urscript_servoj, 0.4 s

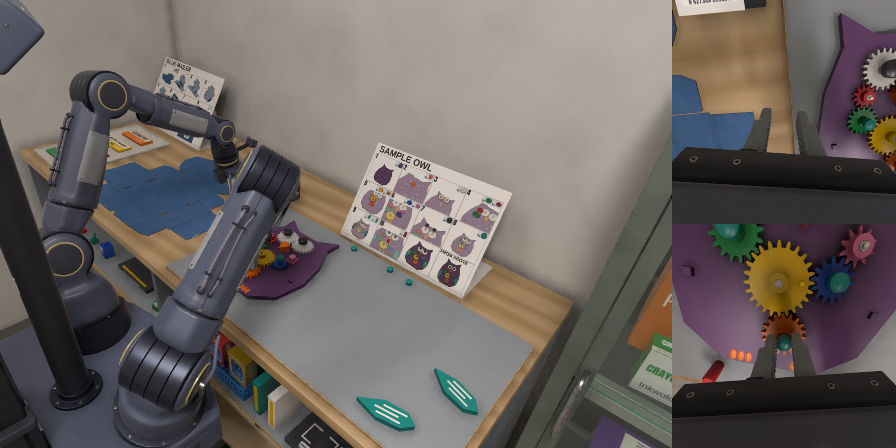R joints -24 50 18 90 -35 60 41, 432 59 59, 1 0 -100, 35 -94 0, 17. L joints -8 32 -16 85 -10 50 -11, 562 266 112, 21 -4 -98, -17 -99 0, 29. Torso joints 508. Base. Camera -141 -694 799, 65 53 -55, 67 -74 7
servoj([-0.4225, 0.8692, 0.3207, 1.5764, -0.6169, 1.0439, 0.7076]) # right
rq_move(216) # right
servoj([-0.1470, 0.5594, -0.2880, 1.4888, -0.1746, 0.8790, -0.1941]) # left
rq_move(188) # left
set_torso([0.508])
set_base([0.000, 0.000, 0.0000])

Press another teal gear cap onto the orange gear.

servoj([-0.4200, 0.8860, 0.3114, 1.5829, -0.6258, 1.0204, 0.7117]) # right
rq_move(255) # right
servoj([-0.1459, 0.5621, -0.2874, 1.4848, -0.1737, 0.8810, -0.1949]) # left
set_base([0.000, 0.000, -0.0002])
